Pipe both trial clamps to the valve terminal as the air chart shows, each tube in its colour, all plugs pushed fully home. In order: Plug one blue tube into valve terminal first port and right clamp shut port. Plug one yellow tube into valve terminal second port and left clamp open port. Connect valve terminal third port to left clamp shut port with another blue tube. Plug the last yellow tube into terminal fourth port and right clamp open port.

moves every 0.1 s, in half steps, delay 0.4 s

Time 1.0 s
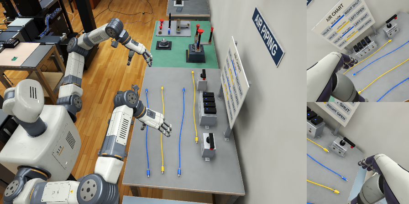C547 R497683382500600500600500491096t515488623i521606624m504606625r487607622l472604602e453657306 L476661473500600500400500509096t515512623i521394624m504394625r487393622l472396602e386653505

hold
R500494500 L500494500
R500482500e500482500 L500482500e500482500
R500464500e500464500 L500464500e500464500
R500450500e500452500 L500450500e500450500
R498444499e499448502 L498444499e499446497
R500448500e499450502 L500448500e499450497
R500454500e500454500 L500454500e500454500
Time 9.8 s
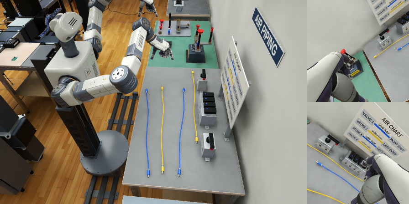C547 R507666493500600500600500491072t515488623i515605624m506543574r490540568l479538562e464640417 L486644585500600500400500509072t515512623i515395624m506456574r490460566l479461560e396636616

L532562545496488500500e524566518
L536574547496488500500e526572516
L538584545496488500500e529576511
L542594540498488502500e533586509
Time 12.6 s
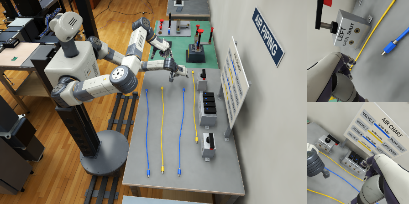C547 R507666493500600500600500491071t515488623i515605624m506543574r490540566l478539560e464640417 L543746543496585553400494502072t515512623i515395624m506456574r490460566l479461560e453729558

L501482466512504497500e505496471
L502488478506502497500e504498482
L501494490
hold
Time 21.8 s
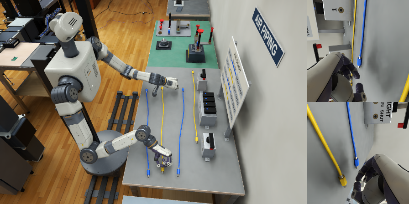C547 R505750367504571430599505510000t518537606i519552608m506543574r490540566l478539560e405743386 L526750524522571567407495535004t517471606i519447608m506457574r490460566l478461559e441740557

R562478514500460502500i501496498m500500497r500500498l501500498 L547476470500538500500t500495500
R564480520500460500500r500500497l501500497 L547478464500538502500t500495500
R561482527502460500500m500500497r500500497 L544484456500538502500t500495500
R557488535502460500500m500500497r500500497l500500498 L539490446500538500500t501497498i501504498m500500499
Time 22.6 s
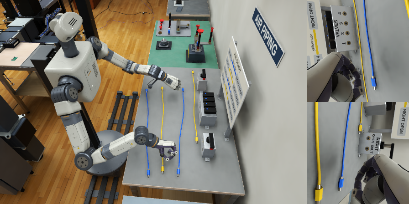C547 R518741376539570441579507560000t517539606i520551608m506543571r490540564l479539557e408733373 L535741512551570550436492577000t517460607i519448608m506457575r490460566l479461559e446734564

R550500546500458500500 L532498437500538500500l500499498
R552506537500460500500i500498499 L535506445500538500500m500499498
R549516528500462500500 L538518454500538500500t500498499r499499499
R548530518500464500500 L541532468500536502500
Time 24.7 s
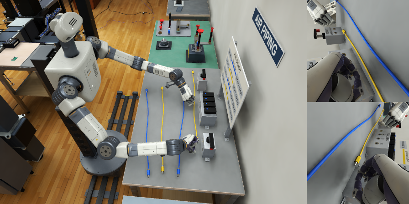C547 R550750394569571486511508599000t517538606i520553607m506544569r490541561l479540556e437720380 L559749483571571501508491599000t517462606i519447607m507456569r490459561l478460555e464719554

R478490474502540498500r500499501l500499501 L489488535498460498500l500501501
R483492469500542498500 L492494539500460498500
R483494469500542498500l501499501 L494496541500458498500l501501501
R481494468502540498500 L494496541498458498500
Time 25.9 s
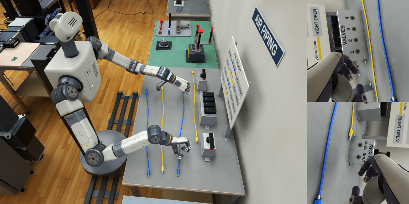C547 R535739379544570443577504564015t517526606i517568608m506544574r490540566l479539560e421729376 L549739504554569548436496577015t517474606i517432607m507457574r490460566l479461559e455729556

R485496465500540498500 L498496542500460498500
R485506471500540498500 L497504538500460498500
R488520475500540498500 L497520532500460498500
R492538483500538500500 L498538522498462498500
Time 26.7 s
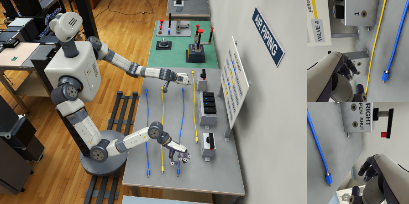C547 R527739366510570430599501516015t517526606i517568608m506544574r490540566l479539560e424735386 L546739521523570567406499534015t517474606i517432607m507457574r490460566l479461559e455730548

hold
R500504502 L498502500
L500500500500500500500
R500500500
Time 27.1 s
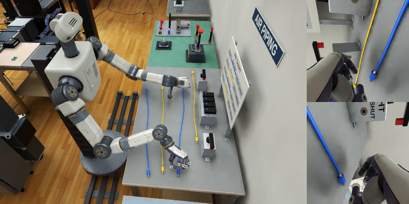C547 R526750363495571429600500492015t517526606i517568608m506544574r490540566l479539560e426737392 L546750523508571570401500511015t517474606i517432607m507457574r490460566l479461559e455731543

hold
R500502500 L500502500
R502512500500504502500 L504512500500500504500
R502526502501508506500 L506526499501498508500
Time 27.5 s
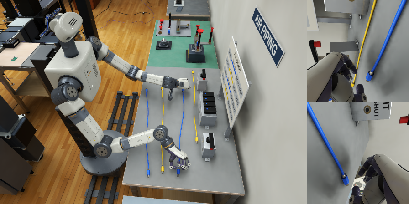C547 R525751364493571430600500491015t517526606i517568608m506544574r490540566l479539560e426737393 L545751523507571570400500510015t517474606i517432607m507457574r490460566l479461559e454732542

R502536502501510508500 L508536499501498508500
R502540502501510508500 L506542499501500506500
R502534502 L504534500
R500522502 L500522500
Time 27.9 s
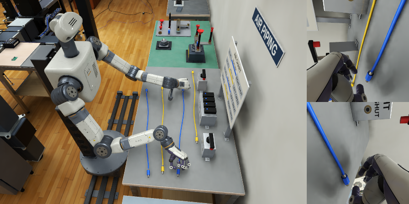C547 R525752364492571430599501490015t517526606i517568608m506544574r490540566l479539560e426737393 L546752523506571571400499509015t517474606i517432607m507457574r490460566l479461559e455732542

R498510500 L500510500
R498506500 Li500500501
hold
hold
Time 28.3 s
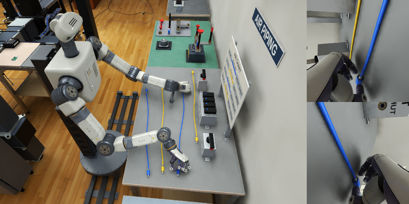C547 R526759364485570431598506484015t517526606i517568608m506544574r490540566l479539560e429737396 L547759523503570571401495509015t517474606i517432607m507457574r490460566l479461559e455731539

Rt500505500i500496501 Lt500495500i500505501
hold
Ri500495500 L498506500
Ri501495500 L498506500i501505500
Rt500501500i501495500 Lt500498500i501506500
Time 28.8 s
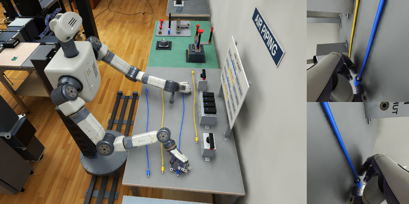C547 R526760364485570431599505484015t517526606i517568607m506544574r490540566l479539560e428737396 L547760523503570571400496509015t517474606i517432607m507457574r490460566l479461559e455731539

Rt500497500i501495500 Lt500502500
Rt500496500i500495500 Lt500504500i500505500
Ri500495500 Lt500499499i500502499
Ri500496500 Lt501493497i501505497m500500498r500500498l500500498
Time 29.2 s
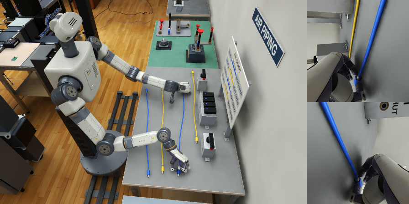C547 R526760364485570431599505484008t517531606i518565608m506544574r490540566l479539560e429737396 L547760523503571571400496509008t517470607i518436608m507457574r490460566l479461559e455731539

Ri500496500 Lt502487495i502509495m500500497r500500497
Ri500496501 Lt501488495i502510494m500500497l501500497
Ri500496501 Lt501488495i502512495m500500497r500500497
Rt500503499i500499499 Lm500500497r500500497l501499498
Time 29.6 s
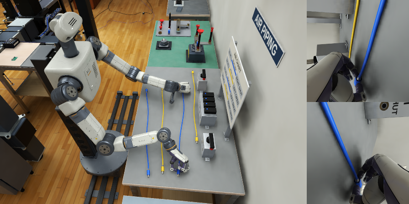C547 R526760364485570431599505484008t517528606i518559607m506544574r490540566l479539560e429737396 L547760523503570571400496509007t517471607i518441608m507457574r490460566l479461559e455731539

R498506498t501508497i501495496m500500498r500500498l500501498 Li502512494m500500497r500500497l500500498
Rt501512496i502491494m500500497r500500497l500500497 Lt501488494m500500497r500500497l500500498
Rt501511495i502489494m500500497l501500497
Rt501512494i503487493m500500497r500500497l501500497 Lm500500497r500499497l500499498
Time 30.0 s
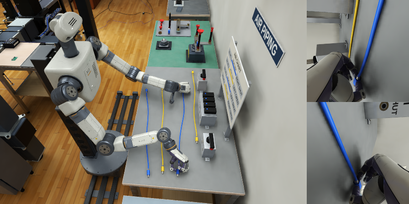C547 R526760364485570431599505484007t517527607i519555608m507544574r490540566l479539560e429737396 L547760523503571571400495509003t518468606i518442607m507457571r490460564l479461557e455731539

R500504500m500500497r500500497 L500502502
R498498500m500500497l500500498 L498496502
R496486500500498500500m500500497r500500497l500500498 L494486503500502502500m500499498r500499498l500499498
R482474502500492500500t500508494i503487493m500500497l500500498 L482474502500506500500t500492495i502508495
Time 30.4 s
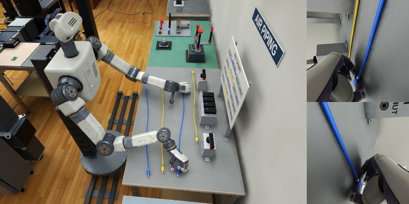C547 R525760364485570431599505484003t518531607i519556608m507544571r490540563l479539557e428737396 L547760523503571571401495509003t518467607i518442608m507457567r490460560l479460554e455731539

R462466503500486500500t499504496i502491495m500500497r500501497l500501498 L464464501500512500500t499496497i501505497m500499498
R438466508500482500500t499503497i502492496m500500497l500501498 L440466503500518500500m500499499r500499499
R419470509500476500500t499504496r499501498 L416470506500522500500t500495497i501506497e452530565
R411478514500472502500t499505496i502490495m500501498r499501499l500501499 L408478504500526502500t500494496i501508496r499499499
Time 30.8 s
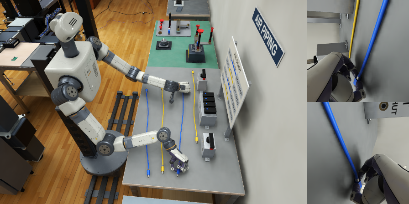C547 R525759364485571431599505484003t519532607i518556608m507544568r491540560l479539555e428738396 L547759523503570571401495509003t518467607i518442608m507457565r490459558l478459552e455732540

R417482514500470502500t499506495i501489494 L416480500502528502500t500493496
R441482515500468502500t499508495i501488493r500502499l500501499 L439482494502532502500t500491495i502510495
R473480515500466502500t499509494i501487492 L469480487500534502500t500490494i502511494
R505478516500462502500t499510493i503486491 L498478482500536502500t500489493i502512493
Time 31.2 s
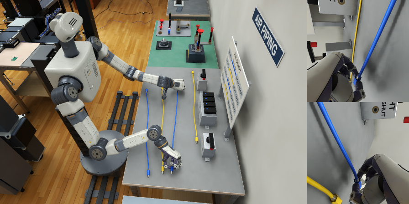C547 R517753365492571429600505494003t519532607i519556608m507544564r491541557l479540552e416741389 L538753523510571570402495519003t518467606i518442607m507455563r490458556l478459551e448737549

R530478515500460502500t499508494i502487492 L520478476500536502500t500493496i502509496
R548476516500460500500t500509494i501486491 L536478473500538500500t499496497i501506497r500499500l500499500
R558476515500462500500t500510493 L543478470500538500500t500495497i502507497
R562478518500460500500 L547478466500538500500t500493496i502508496
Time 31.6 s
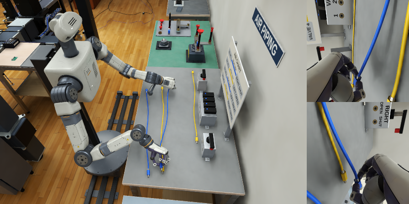C547 R503748369510570429598506519003t518532607i519556609m507545563r490543556l478541551e401741381 L523748522526570566409494542003t518467607i518442608m507455563r490457556l478459551e440740560

R560482523500460500500 L545482460500538502500t500492495i502509495
R555488531500460500500 L540488452500540502500t500491495i501510494
R550492538500460500500 L533492445500540500500t500490494i501511493
R550494542500460500500 L530494437500538500500t501489494i502512493
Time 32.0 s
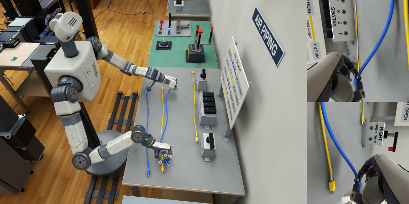C547 R512743372528570434589507545003t518532607i518556609m507545563r490543556l478542551e404735374 L530743517542570558424494564003t518467607i519442608m507455563r490457556l478458551e443736563

R548496544500460500500 L530496435500538500500
R548498544502460502500 L530496437500538500500
R548498544502460502500 L530498437500540500500
R550502542500460500500 L531502443498538500500
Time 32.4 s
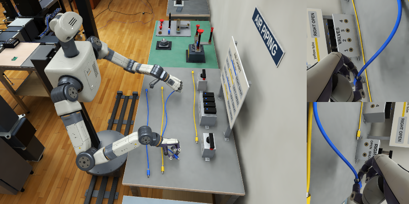C547 R524740379545570444573508568003t518532607i518556609m507545563r490543556l478542551e411730371 L539740506556570545444492582003t517467607i518442608m507455563r490457556l478458551e449731563

R549512534500460500500 L536512451498538500500
R548524524500462500500 L539526462500538502500
R545536512500464500500 L540538476500536502500t504490495
R542542502500468500500 L539542488500532500500
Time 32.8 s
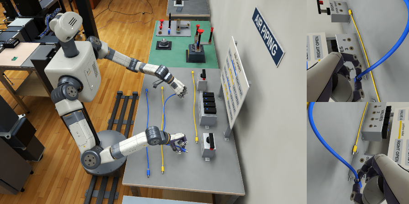C547 R534740388558570459551508586003t518532607i518556609m507545563r490543556l478542551e420725371 L545740493565570529468491594001t516466606i526444607m507455563r490457556l478458551e456727559

R538538499500472500500t499506495i502489493 L538538495500526500500
R528526499500478500500t499503497i502492496 L528528497500520500500t504490494i495511492
R518516498500484500500 L518516498498514500500t504492495i494510493
R508506499i502491495 L510506499498508500500t504496497i496506496
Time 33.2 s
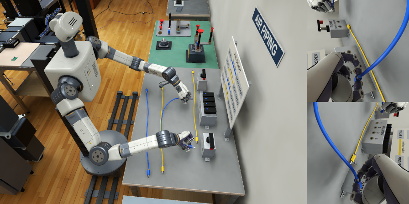C547 R544744394567570475527509596003t518532607i518556609m507545563r490543556l478542551e429722375 L553744484570571511493491599001t516465606i526444607m507455563r490457556l478458551e461721556

R502502500 L504500500t501496497i501505498
hold
hold
Lt499496497
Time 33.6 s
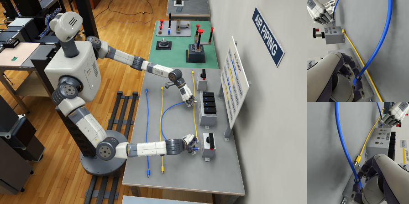C547 R551750394570571487511508599003t518532607i519556609m507545563r490543556l478542551e437719379 L559750483571571501508491599003t519466607i518442608m507455563r490457556l478458551e464718554

L500500502500502500500
R504498498500498500500 L504500502502508500500
R508498495500494500500 L508500503502514500500
R512498497500494500500 L512502503500518500500
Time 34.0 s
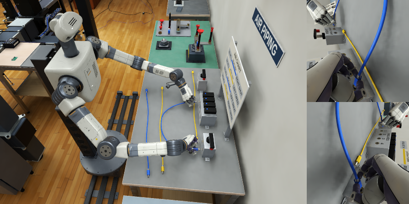C547 R551751394570571487510508599003t518532607i519556609m507545563r490543556l478542551e438719380 L560750482571571499509492599003t520467607i518442608m507455563r490457556l478458551e464718553

R512502497500496500500 L514502501498516500500
R512502501 L514500497500510500500
R510502501 L512500495500504500500
R510502501 L510500495
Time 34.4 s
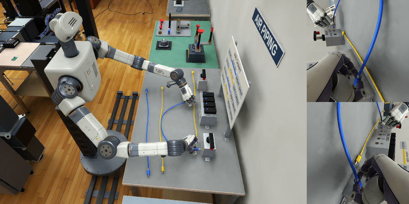C547 R552750394570570488508508599003t518532607i519556609m507545563r490543556l478542551e439718380 L560750483571570496514491599003t520467607i518442608m507455563r490457556l478458551e465717553

R512500499 L510500497
R514498499 L512498499t498496498
R516498499t498504496i501490494 L516496501
R516498497t498505496i502489494 L518496500t497495497i501506497
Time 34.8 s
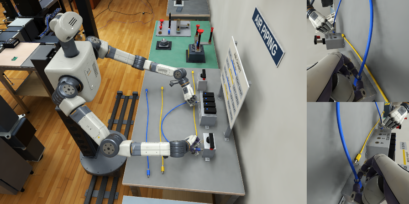C547 R554751394570570490506508599003t518532607i519556609m507545563r490543556l478542551e442716382 L563751482570571490522491597003t520467607i518442608m507455563r490457556l478458551e467715550

R516500497t498507495i503488492 L516500501t498493496i501508496
R514500497t498508495i502487492 L510500501t499492496
Rt499509495 Lt499491495i502510494
Rt499509494i503486491 Lt499490495i502511494
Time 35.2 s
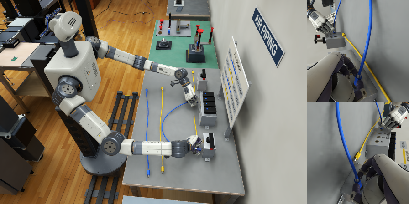C547 R556750394570570490506508599004t519532607i519556609m507545563r490543556l478542551e444715383 L564751482570571490522491597003t521467606i518442607m507455563r490457556l478458551e468714548

Lt499489494i503512493
hold
hold
hold
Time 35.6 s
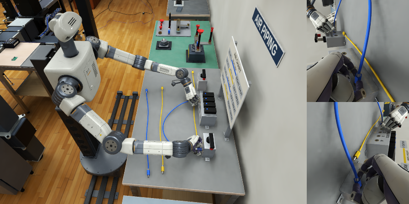C547 R557750393570571490506508599003t519532607i519557608m507545563r490543556l478542551e445713384 L566750482570570490522492597003t520467606i518442608m507455563r490457556l478458551e469713547

R506500497
hold
Rt499505498i502492496 Lt500494497i494506497
R502500500t500501500i500499500 L498504496t500499500i498502499
